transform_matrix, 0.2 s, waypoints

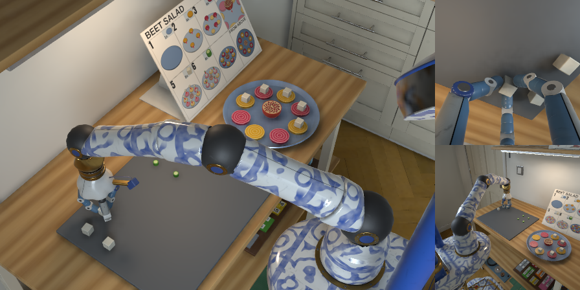R 629 215 39, -1 0 -100, 2 100 0, 20, tips 0 -16 146, 16 9 146, -17 9 146. Base. Camera -30 672 1127, 38 -55 -75, -82 -57 0
matrix: -1.000 0.019 -0.007 0.629 0.019 1.000 0.000 0.215 0.007 0.000 -1.000 0.039; gripper: 0.020; thumb: 0.000 -0.016 0.146; index: 0.016 0.009 0.146; middle: -0.017 0.009 0.146
base: 0.000 0.000 0.000

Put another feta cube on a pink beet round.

matrix: -1.000 0.020 -0.007 0.625 0.020 1.000 0.000 0.206 0.007 0.000 -1.000 0.060; gripper: 0.005; thumb: 0.000 -0.012 0.144; index: 0.011 0.007 0.144; middle: -0.010 0.006 0.143
base: 0.000 0.000 -0.001
